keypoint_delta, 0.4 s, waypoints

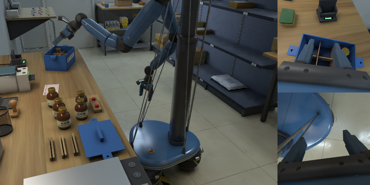R 73 938 1787, -10 99 -4, -65 -4 76, 94. L -514 444 1577, -77 64 1, 1 0 100, 49. Base. Camera 1465, 1 45 89, 100 -2 0

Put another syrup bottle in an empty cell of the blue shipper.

R500500500 L538492373488502447525501451 B500500500
